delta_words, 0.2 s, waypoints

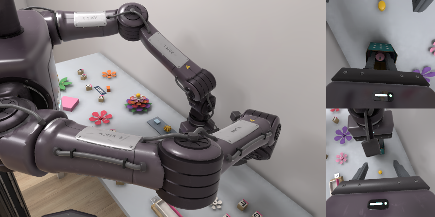R 219 624 593, -27 79 55, 90 0 44, 75. L 158 696 683, 0 100 0, -90 0 -43, 30. Base. Camera 733, 4 61 79, 100 -7 0

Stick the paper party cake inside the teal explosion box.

R right 0 tipaway 0 L up 31 tipaway 0 B500500500
